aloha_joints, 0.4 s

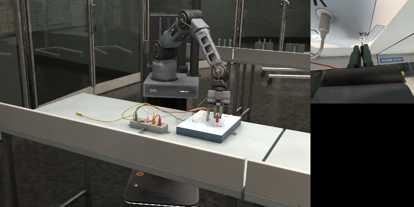R joints -34 48 88 -45 26 75, 583 282 91, 50 -3 -86, 6 100 -1, 11. Torso joints 544. Base. Camera 2110 188 598, -95 -11 -29, -12 99 1
[-0.592, 0.840, 1.534, -0.781, 0.456, 1.304, 0.12, 0.544, 0.000, 0.000, 0.000]

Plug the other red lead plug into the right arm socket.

[-0.593, 0.857, 1.524, -0.792, 0.452, 1.316, 0.00, 0.544, 0.000, 0.000, 0.000]
